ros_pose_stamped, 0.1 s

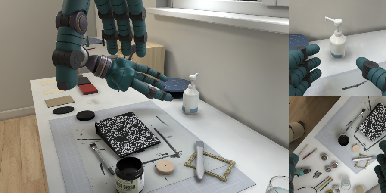R 736 145 353, 0 0 -100, 0 100 0, 202, tips 0 -119 232, 37 116 235, 0 116 235, -37 116 235. L 736 610 107, 79 44 -43, 49 -87 1, 92, tips 0 63 232, 37 -58 234, 0 -58 234, -37 -58 234. Camera 964 -273 465, -30 87 -39, 95 32 0
right_pose: {position: {x: 0.7362, y: 0.1445, z: 0.3527}, orientation: {x: 0.000, y: -1.000, z: 0.001, w: 0.001}}
right_gripper: {position: 0.2017}
right_thumb: {thumb_x: 0.0000, thumb_y: -0.1190, thumb_z: 0.2321}
right_index: {index_x: 0.0368, index_y: 0.1163, index_z: 0.2347}
right_middle: {middle_x: 0.0000, middle_y: 0.1163, middle_z: 0.2347}
right_ring: {ring_x: -0.0368, ring_y: 0.1163, ring_z: 0.2347}
left_pose: {position: {x: 0.7362, y: 0.6096, z: 0.1074}, orientation: {x: -0.818, y: -0.215, z: -0.517, w: 0.133}}
left_gripper: {position: 0.0924}
left_thumb: {thumb_x: 0.0000, thumb_y: 0.0627, thumb_z: 0.2317}
left_index: {index_x: 0.0368, index_y: -0.0580, index_z: 0.2345}
left_middle: {middle_x: 0.0000, middle_y: -0.0580, middle_z: 0.2345}
left_ring: {ring_x: -0.0368, ring_y: -0.0580, ring_z: 0.2345}

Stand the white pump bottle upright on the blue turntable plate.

right_pose: {position: {x: 0.7363, y: 0.1448, z: 0.3525}, orientation: {x: 0.000, y: -1.000, z: 0.000, w: 0.000}}
left_pose: {position: {x: 0.7401, y: 0.6113, z: 0.1051}, orientation: {x: -0.818, y: -0.215, z: -0.517, w: 0.132}}
left_gripper: {position: 0.0944}
left_thumb: {thumb_x: 0.0000, thumb_y: 0.0628, thumb_z: 0.2315}
left_index: {index_x: 0.0369, index_y: -0.0602, index_z: 0.2342}
left_middle: {middle_x: 0.0000, middle_y: -0.0602, middle_z: 0.2342}
left_ring: {ring_x: -0.0369, ring_y: -0.0602, ring_z: 0.2342}
